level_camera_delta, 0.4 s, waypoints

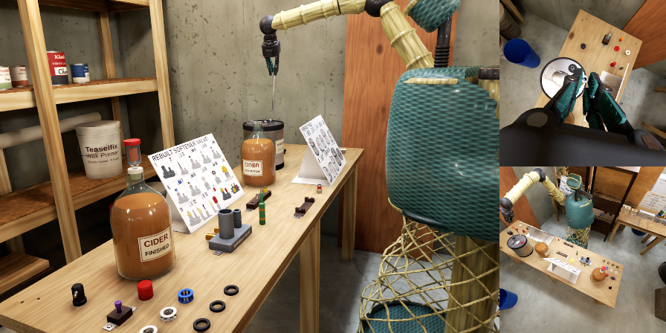R 119 50 1949, 11 88 46, 96 3 -28, 12. Base. Camera 564, -1 27 96, 100 4 0

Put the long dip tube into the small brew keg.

R481510568516500492488 B500500500
